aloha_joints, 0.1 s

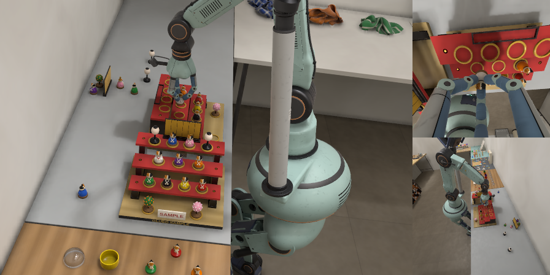R joints -15 0 125 -6 47 114, 315 82 903, -5 -4 -100, -8 -100 4, 13, tips 0 -15 146, 13 7 146, -13 7 146. Torso joints 171. Base. Camera -382 1190 1808, 36 -69 -63, -83 -54 11
[-0.266, 0.009, 2.182, -0.100, 0.822, 1.989, 0.09, 0.000, -0.015, 0.146, 0.013, 0.007, 0.146, -0.013, 0.007, 0.146, 0.171, 0.000, 0.000, 0.000]

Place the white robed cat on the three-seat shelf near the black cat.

[-0.284, 0.038, 2.216, -0.099, 0.762, 2.012, 0.00, 0.000, -0.004, 0.140, -0.001, -0.001, 0.138, 0.001, -0.001, 0.138, 0.171, 0.000, 0.000, 0.000]
